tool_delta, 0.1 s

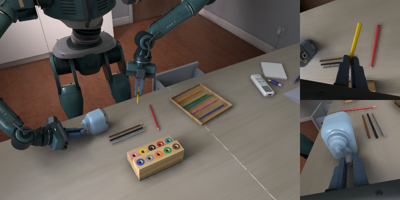R -258 734 667, 76 42 50, 55 1 -84, 13. L -45 651 808, -12 96 -26, 99 12 -2, 6. Base. Camera 762, 0 65 76, 100 0 0

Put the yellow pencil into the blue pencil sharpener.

R500500500500500500499 L493481501501497519496 B500500500
